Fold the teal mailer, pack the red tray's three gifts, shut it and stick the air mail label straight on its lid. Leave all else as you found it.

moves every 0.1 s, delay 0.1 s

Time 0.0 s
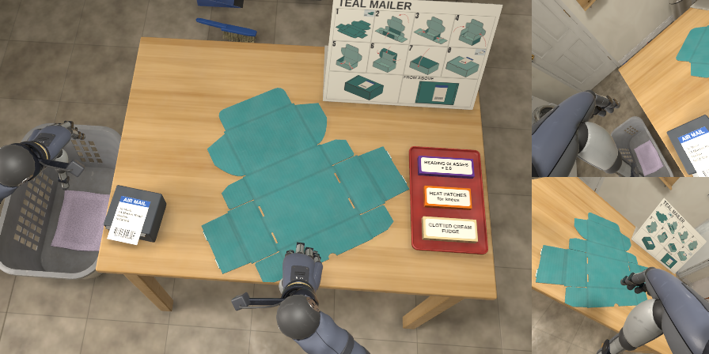C566 R517788323500600500512500599096t515488623i521606624m504606625r487607622l472604602e568780254 L400772385500600500488500401096t515512623i521394624m504394625r487393622l472396602e335764328

hold
R500498500 L500498500
R500492500e500492500 L500492500e500492500
R500485500e500484499 L500485500e500484500
R500479499e500480500 L500479499e500479500
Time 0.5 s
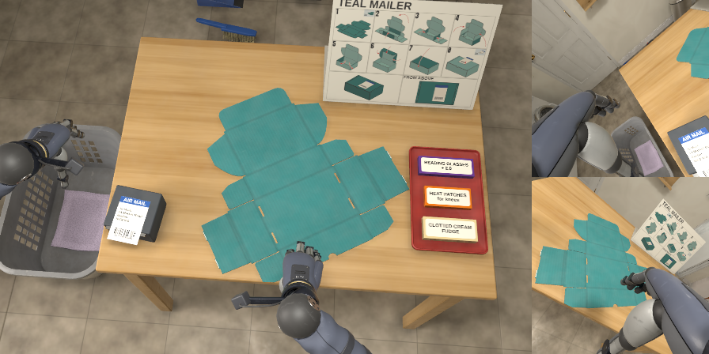C566 R517786324500600500512500599096t515488623i521606624m504606625r487607622l472604602e568779254 L400770386500600500488500401096t515512623i521394624m504394625r487393622l472396602e336763328

R500474499e499479504 L499474499e501477500
R500474500e499479504 L500474500e502477500
R499481500e500482501 L500482500e501482500
R500485500e500485500 L500485500e500485500
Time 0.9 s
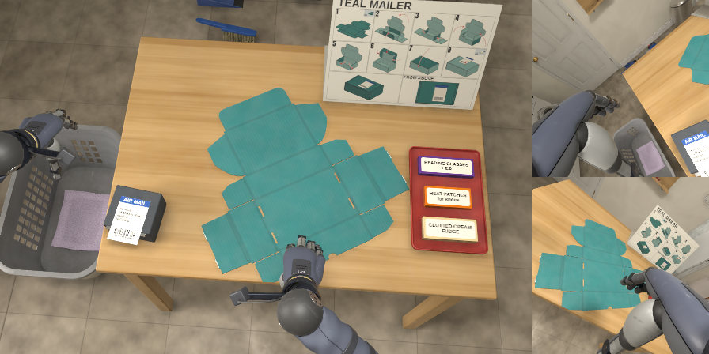C566 R517775323500600500512500599096t515488623i521606624m504606625r487607622l472604602e568770255 L400759385500600500488500401096t515512623i521394624m504394625r487393622l472396602e336753328

R500485500e500485500 L500484500e500485500
R500486500e500485499 L500485500e500485500
R500486500e500485500 L500486500e499486500
R500483500e500483500 L500483500e499483500
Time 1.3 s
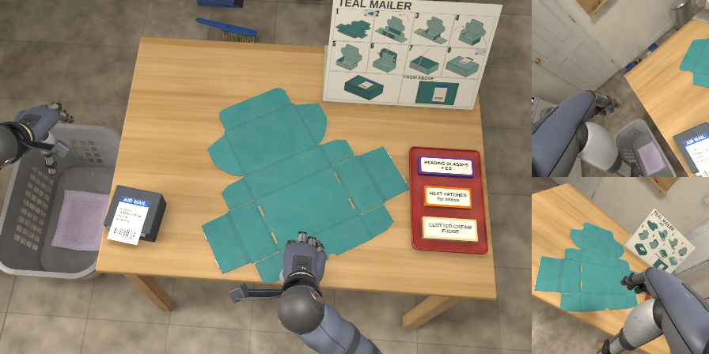C566 R517769323500600500512500599096t515488623i521606624m504606625r487607622l472604602e568763255 L400753385500600500488500401096t515512623i521394624m504394625r487393622l472396602e336746328

R499480500e500480500 L500481500e499480500
R500480500e500478498 L500480500e499480500
R500483500e501478495 L499483499e498481500
R500490500e501484495 L500490499e499487500
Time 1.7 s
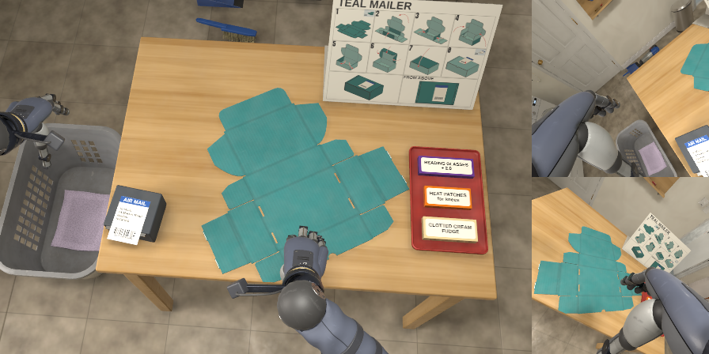C566 R517761323500600500512500599096t515488623i521606624m504606625r487607622l472604602e568755255 L400744386500600500488500401096t515512623i521394624m504394625r487393622l472396602e336738328

L500497500
hold
R500499500
hold
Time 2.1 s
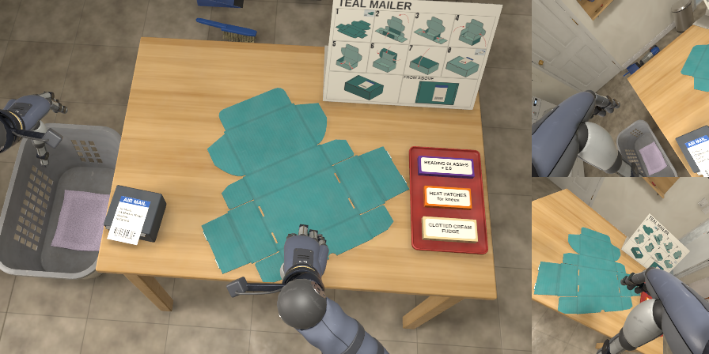C566 R517759323500600500512500599096t515488623i521606624m504606625r487607622l472604602e568751254 L400743385500600500488500401096t515512623i521394624m504394625r487393622l472396602e335735328

hold
B500500499
B499500494
B499500485
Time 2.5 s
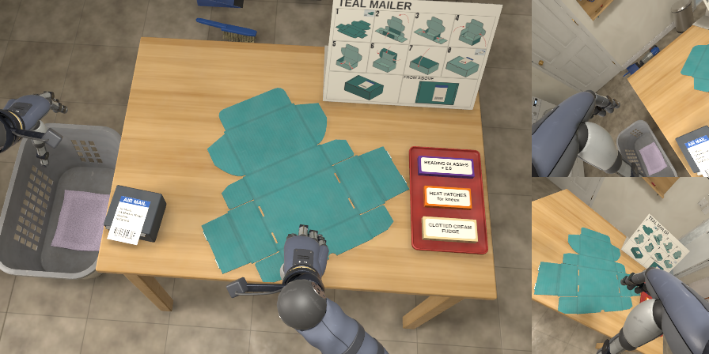C566 R517759323500600500512500599096t515488623i521606624m504606625r487607622l472604602e568751254 L401743385500600500488500401096t515512623i521394624m504394625r487393622l472396602e336735328

B498500476
B497500467
R502500499 L502500500 B496500460
B496500453
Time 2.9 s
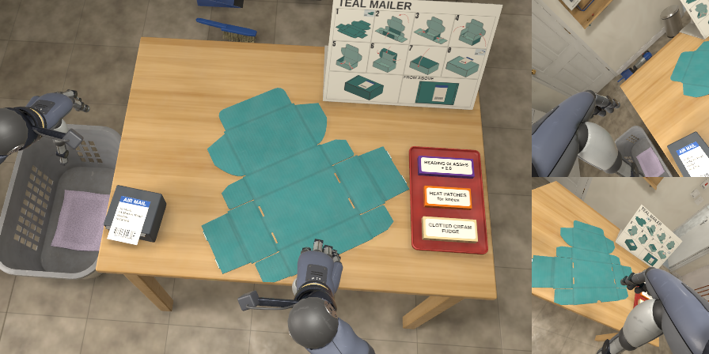C566 R524759315500600500520500598096t515488623i521606624m504606625r487607622l472604602e569751244 L413743386500600500480500402096t515512623i521394624m504394625r487393622l472396602e342735333

B495500446
B495500439
L501499499 B494500434
B494500430
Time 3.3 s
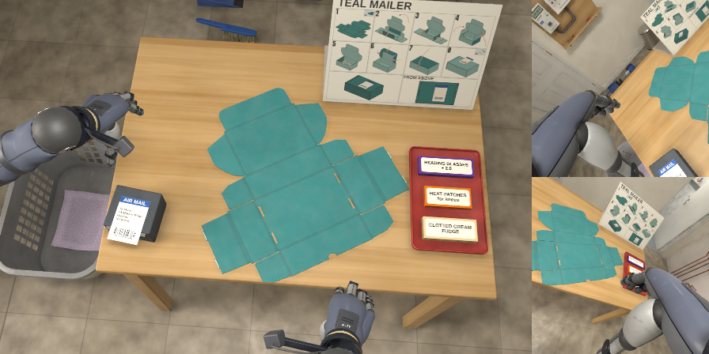C566 R537759295500600500537500593096t515488623i521606624m504606625r487607622l472604602e568751218 L439743385500600500464500407096t515512623i521394624m504394625r487393622l472396602e359735344

R500500498 B493500426
B493501422
B493501419
B493501418
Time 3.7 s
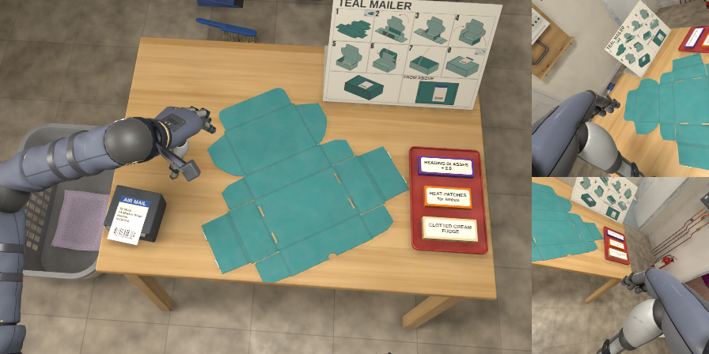C566 R547759265500600500557500582096t515488623i521606624m504606625r487607622l472604602e561751184 L473743375500600500443500418096t515512623i521394624m504394625r487393622l472396602e385735353

R500499500 B492501419
B492501419
B493501421
B493501423
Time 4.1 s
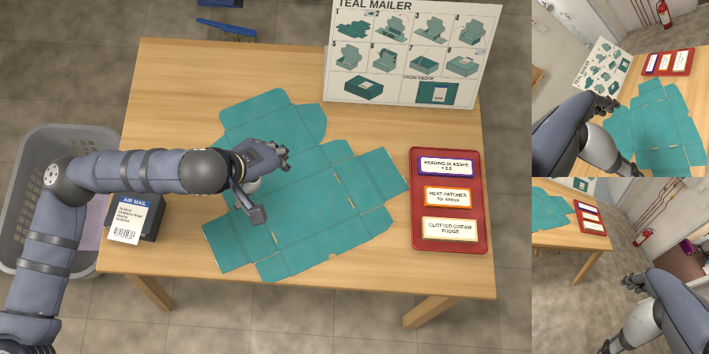C566 R551759231500600500576500566096t515488623i521606624m504606625r487607622l472604602e544751149 L506743356500600500425500434096t515512623i521394624m504394625r487393622l472396602e416735357

B493500427
B494500431
B495500435
R500500501 B495500441
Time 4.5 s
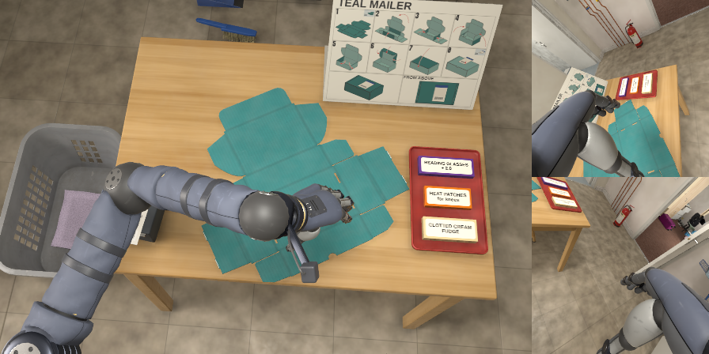C566 R547759201500600500588500547096t515488623i521606624m504606625r487607622l472604602e522751123 L531743333500600500412500452096t515512623i521394624m504394625r487393622l472396602e444735354

B495500448
L499500501 B496500455
B496500462
B497500470
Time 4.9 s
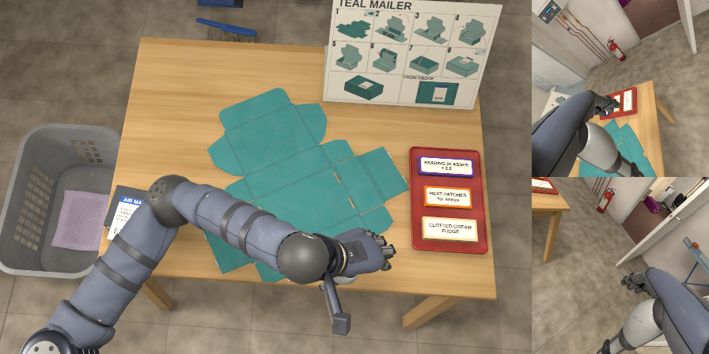C566 R541759182500600500594500533096t515488623i521606624m504606625r487607622l472604602e502751107 L545743314500600500406500467096t515512623i521394624m504394625r487393622l472396602e463735347

R500500502 B498500478
L499500501 B499500487
L499500502 B500500495
B505500500
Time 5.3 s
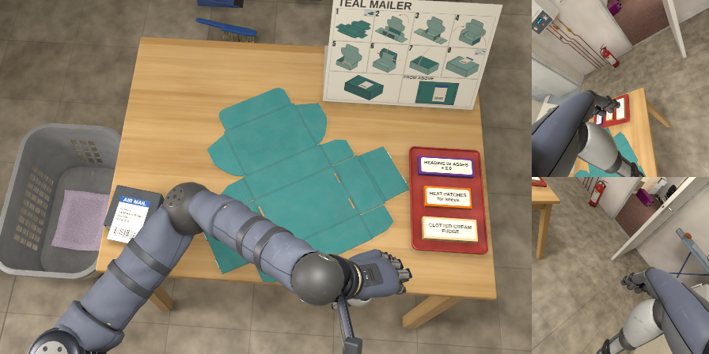C566 R537759175500600500596500528096t515488623i521606624m504606625r487607622l472604602e493751101 L549743306500600500404500472096t515512623i521394624m504394625r487393622l472396602e471735344

L500500501 B514500502
B524500503
B532500504
B540500505
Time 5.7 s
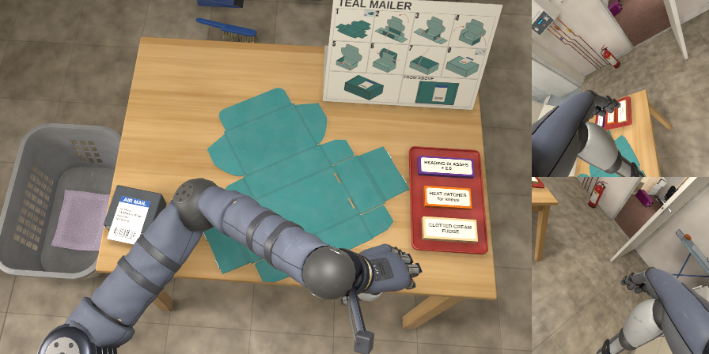C566 R544759177500600500596500528096t515488623i521606624m504606625r487607622l472604602e499751103 L555742309500600500404500472096t515512623i521394624m504394625r487393622l472396602e476735346

R501500501 B548501506
B554501506
B559500505
B563500504
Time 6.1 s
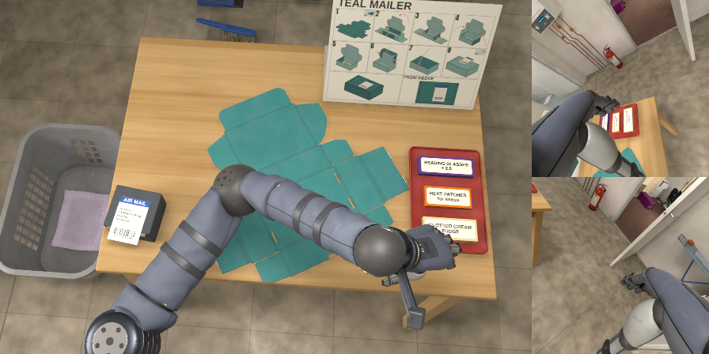C566 R566759186500600500595500530096t515488623i521606624m504606625r487607622l472604602e521751110 L574743318500600500405500470096t515512623i521394624m504394625r487393622l472396602e493735352

B567501507
B568501507
B569500505
B568500505
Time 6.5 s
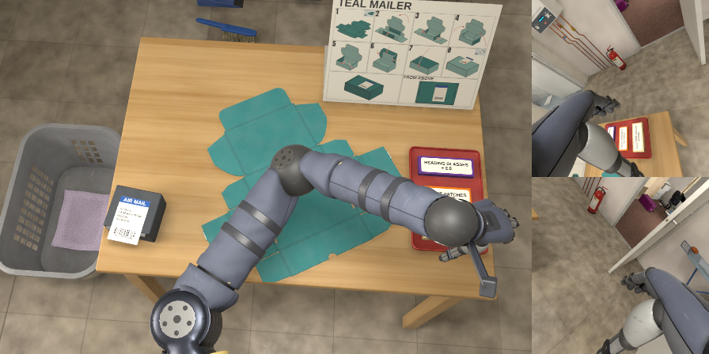C566 R595759197500600500595500532096t515488623i521606624m504606625r487607622l472604602e550751121 L601743330500600500405500468096t515512623i521394624m504394625r487393622l472396602e518735362

B566501507
B562501507
B557500504
B551500503
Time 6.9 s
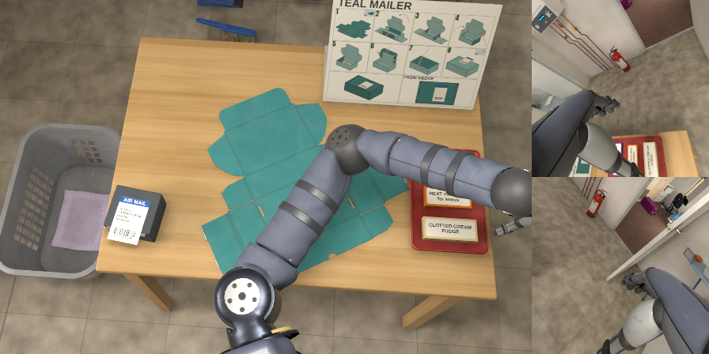C566 R623759209499600500594501534096t515488623i521606624m504606625r487607622l472604602e580751131 L627743341500600500406500466096t515512623i521394624m504394625r487393622l472396602e543735373

B545500505
B538500505
B529500503
B520500502
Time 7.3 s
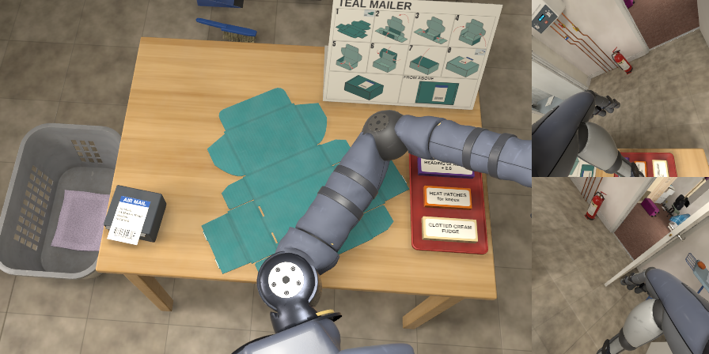C566 R641759217499600500594501535096t515488623i521606624m504606625r487607622l472604602e600751139 L643743349500600500406500465096t515512623i521394624m504394625r487393622l472396602e561735380

B511500501
B503500502
B499500507
B497500516
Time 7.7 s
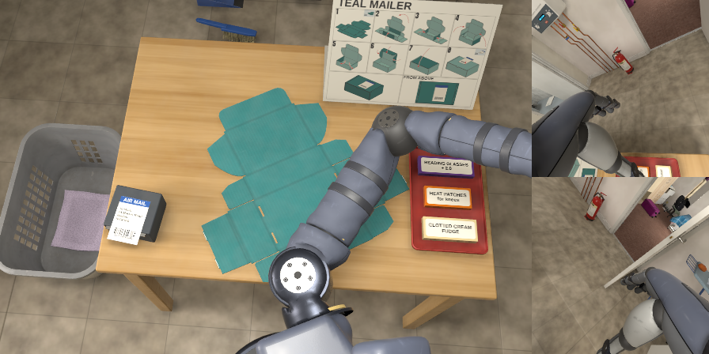C566 R645759219500600500594500535096t515488623i521606624m504606625r487607622l472604602e606751142 L646743351500600500406500465096t515512623i521394624m504394625r487393622l472396602e566735382

B496500526
R500500502 L500501502 B494500534
L499500502 B493500541
R499499501 B492500548
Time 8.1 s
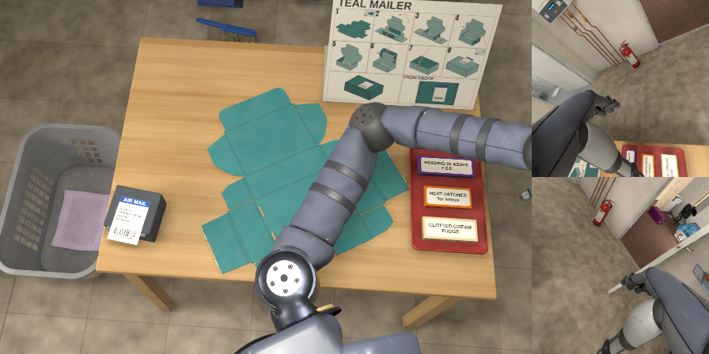C566 R646759228500600500590500543096t515488623i521606624m504606625r487607622l472604602e612751147 L636743360500600500410500457096t515512623i521394624m504394625r487393622l472396602e555735384

L498499500 B491500555
B490500562
R500500501 L499500501 B489500567
B488499572
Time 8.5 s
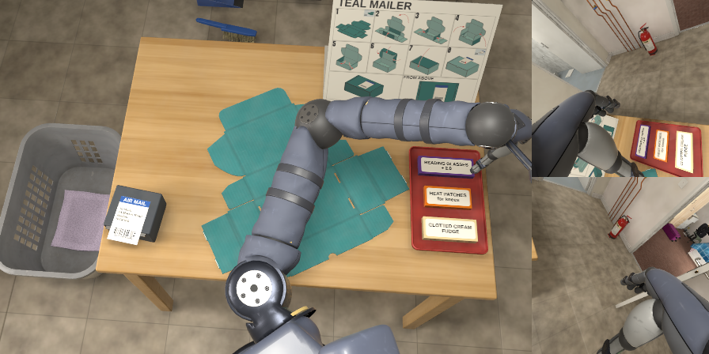C566 R645759248500600500582500558096t515488623i521606624m504606625r487607622l472604602e626751162 L612743377500600500418500442096t515512623i521394624m504394625r487393622l472396602e530735386

B487499576
B487499579
B487499580
B487499582
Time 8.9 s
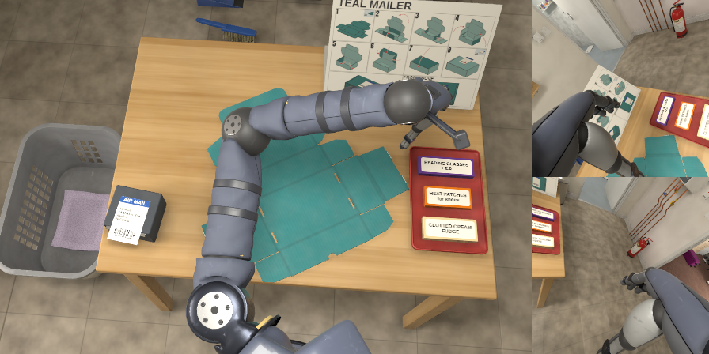C566 R638759274500600500566500575096t515488623i521606624m504606625r487607622l472604602e640751185 L576743392500600500434500425096t515512623i521394624m504394625r487393622l472396602e495735382

B486499582
B486499581
B487499580
B488499577
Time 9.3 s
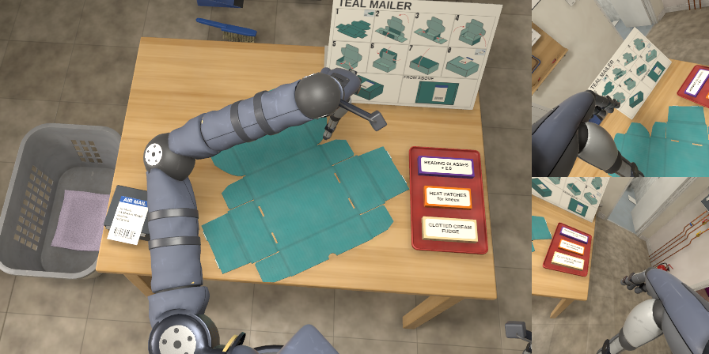C566 R625759299500600500546500589096t515488623i521606624m504606625r487607622l472604602e648751214 L536743398500600500455500411096t515512623i521394624m504394625r487393622l472396602e460735368

L500500500 B488499573
B488499568
B489499563
B490499557
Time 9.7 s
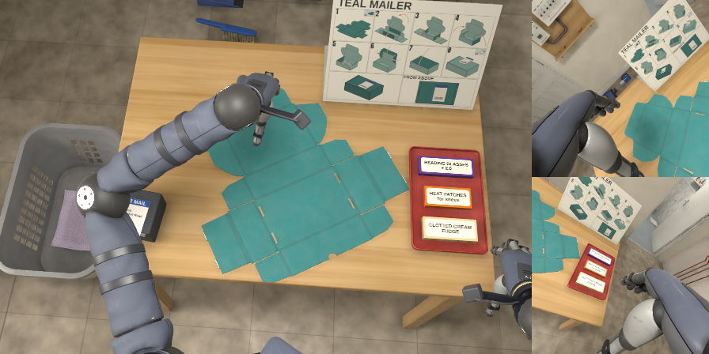C566 R608759318500600500525500597096t515488623i521606624m504606625r487607622l472604602e650751240 L500743395500600500475500403096t515512623i521394624m504394625r487393622l472396602e431735349

L501500500 B492499551
B493500543
R501500500 B494500535
R501500499 L502500500 B495500527
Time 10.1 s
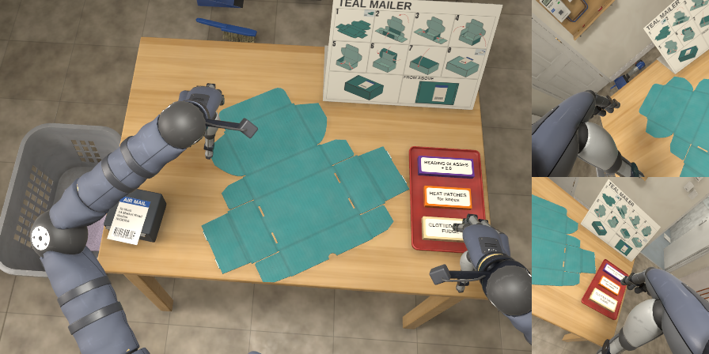C566 R595759329500600500510500599096t515488623i521606624m504606625r487607622l472604602e647751259 L477743389500600500490500401096t515512623i521394624m504394625r487393622l472396602e414735332

B497500520
B498500511
R501501500 L501500501
hold
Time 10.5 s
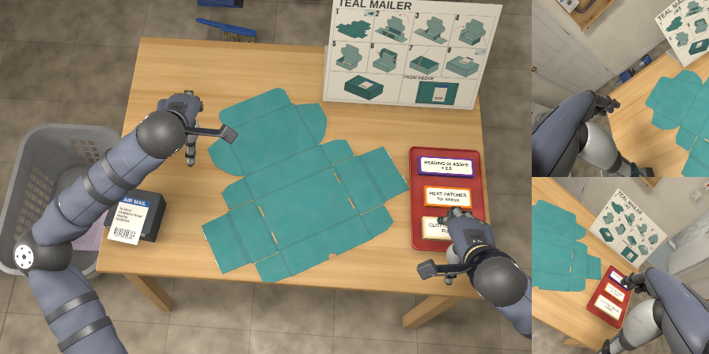C566 R590759332500600500505500600096t515488623i521606624m504606625r487607622l472604602e645751266 L469743386500600500495500400096t515512623i521394624m504394625r487393622l472396602e409735324

hold
hold
hold
hold
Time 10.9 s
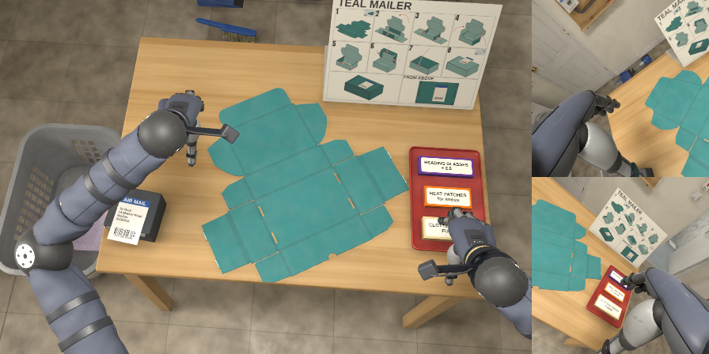C566 R590759331500600500505500600096t515488623i521606624m504606625r487607622l472604602e645751266 L470743386500600500495500400096t515512623i521394624m504394625r487393622l472396602e409735324

R499499503501500500500
R498497512503499502500
R496494526506499504500
R494492540509499506500
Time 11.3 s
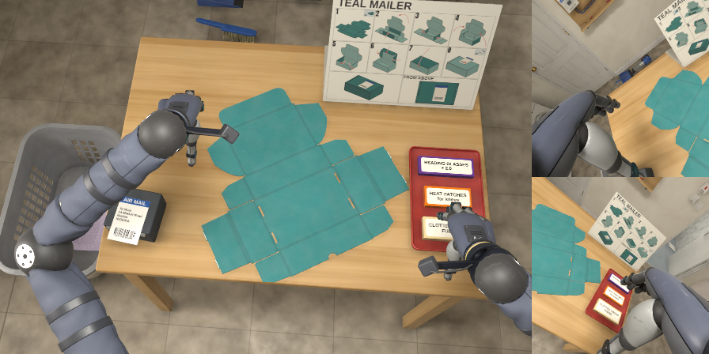C566 R590758335498600503505497600096t515488623i521606624m504606625r487607622l472604602e645751267 L470743386500600500495500400096t515512623i521394624m504394625r487393622l472396602e409735324

R492490553513499507500
R491490563515499508500e487518533
R492491571517499508500e482524538
R493496577518501507500e479528537
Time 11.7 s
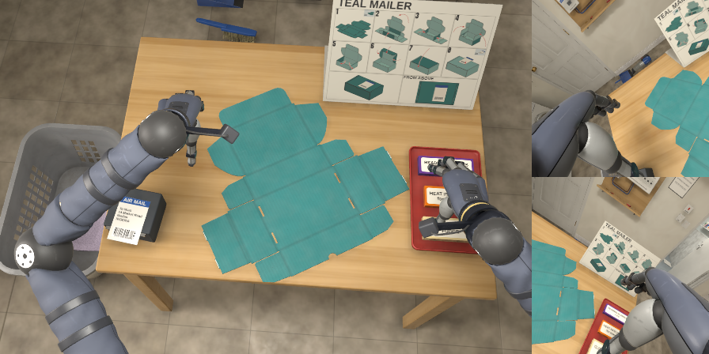C566 R586754360487597521504479598096t515488623i521606624m504606625r487607622l472604602e641756278 L470743386500600500495500400096t515512623i521394624m504394625r487393622l472396602e409735324

R493503581519502506500e474530537
R493511580518503504500e469533536
R492521576517503501500e465536533
R490532571515503499500e461537529
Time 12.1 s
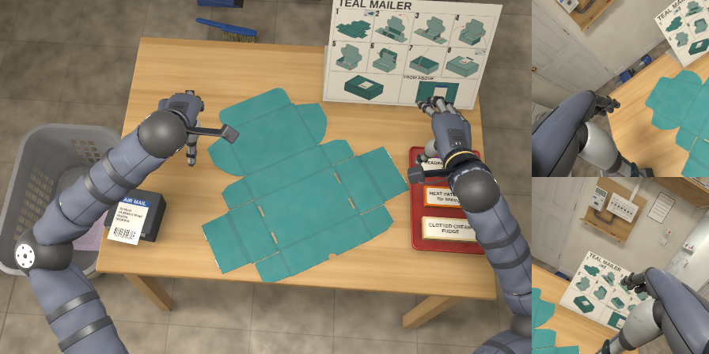C566 R584756396481587546509455589096t515488623i521606624m504606625r487607622l472604602e630769295 L470743386500600500495500400096t515512623i521394624m504394625r487393622l472396602e409735324

R487541563513503496500e459538523
R484547553511503494500e458536518
R480551542509502493500e459534513
R477551532507501492500e461530509
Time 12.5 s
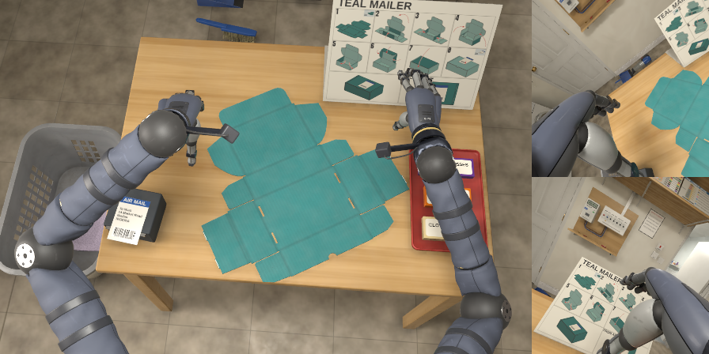C566 R578774422488579560508440580096t515488623i521606624m504606625r487607622l472604602e613784307 L470743386500600500495500400096t515512623i521394624m504394625r487393622l472396602e409735324

R476547524505500492500e464526505
R477540516504499493500e470521503
R481532509503498494500e478515501
R487521505502498496500e485510500
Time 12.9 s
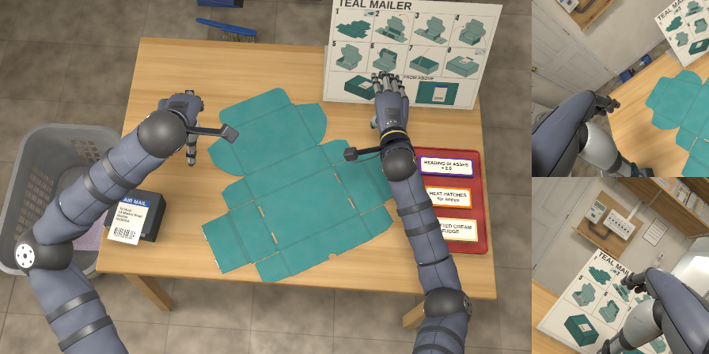C566 R568793432496576565500435576096t515488623i521606624m504606625r487607622l472604602e598795310 L469743386500600500495500400096t515512623i521394624m504394625r487393622l472396602e409735324

R494511502501499498500e492505500
hold
R500500500
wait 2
R500518501t500507501i500493501m500492500r500493500l500495503 L504528503502504499500t500493501i500507501m500508500r500508500l500505503
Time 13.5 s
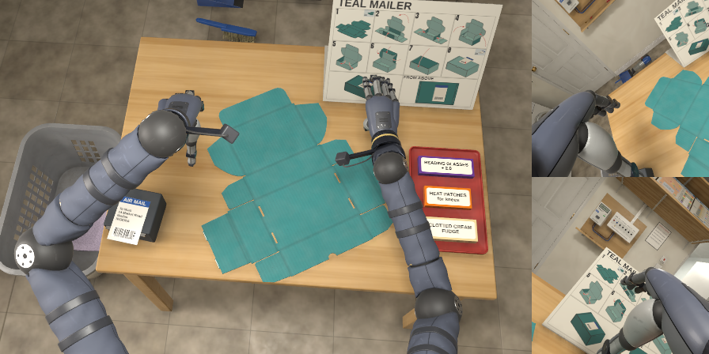C566 R566797433498575566497434575096t515488623i521606624m504606625r487607622l472604602e594797310 L470743386500600500495500400096t515512623i521394624m504394625r487393622l472396602e409735324

R501537503t500505501i500497501m500498500r500494500l500496502 L507557506504508499500t500495501i500503501m500501500r500506500l500504502
R500546504t500523504i500488503m500492500r500493500l500495503 L508570508504510499500t500477504i500512503m500508500r500507500l500505503
R500543504501500500500t500505500i500495500r500496500l500497502e493508497 L508568508504510499500t500495500i500505500r500504500l500503502e486536491
R501544503i500496500r500496500e484512496 L509567506505509498500i500504500m500505500e488533490
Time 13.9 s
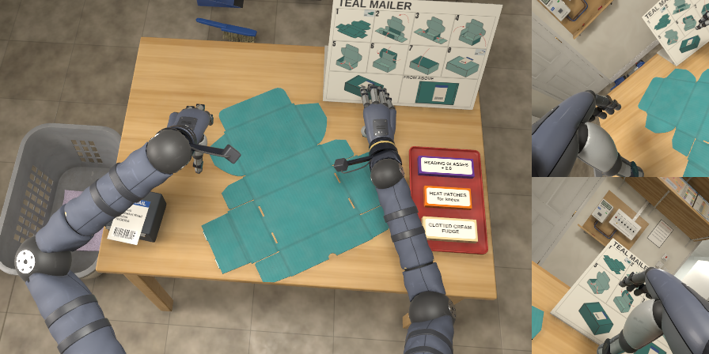C566 R566810434498575566497434575090t515496625i521601626m504602625r488600622l472599605e591801308 L472762388501600504485504401090t515504625i521399626m504398625r488400622l472401605e404747323

R502540502t500494498m500498500e478512497 L509566505505509498500t500506498m500503500r500502500
R500526501t500514501i500494501m500494500e486507498 L509567506505510499500t500486501i500506501m500506500
R500508501t500499500i500500499m500499500e496502500 L508568507505510499500t500502500i500500499m500501500
Ri500501499e500501500 L508567507505509498500i500499499
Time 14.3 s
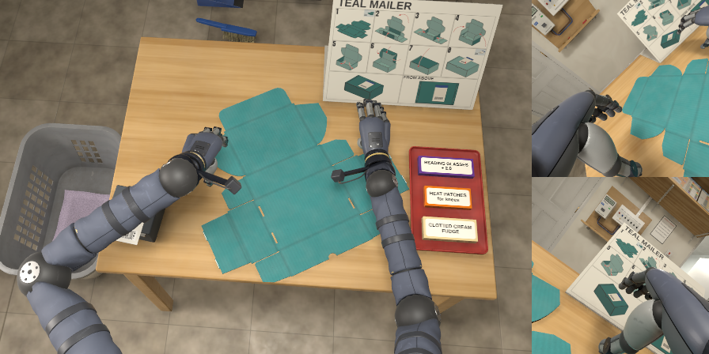C566 R567826436497575567497433574080t515501625i521595626m504596625r488597622l472596607e584805307 L476792391504599511471512405079t515499625i521405626m504405625r488403622l472404607e400761319

Rt500491499i500504499 L509566507505509498500t500509499i500496499
L509567507505509498500
L508563507504509499500
L504539504
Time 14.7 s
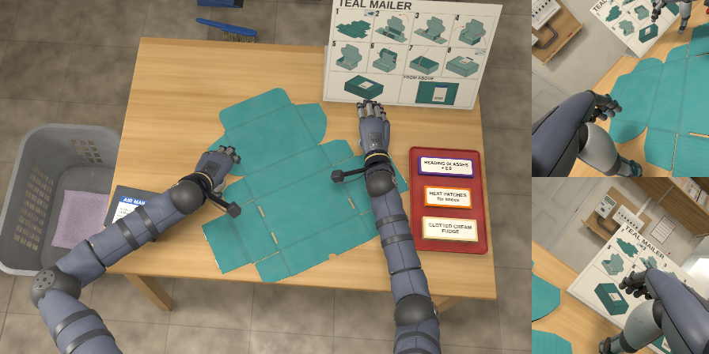C566 R567826436498575567497433575083t515498625i521596625m504596625r488597622l472596607e584805307 L480822394509598517458519411083t515502625i521404625m504404625r488403622l472404607e402775316

hold
L500499500501500500500
hold
R500502500 L499501500
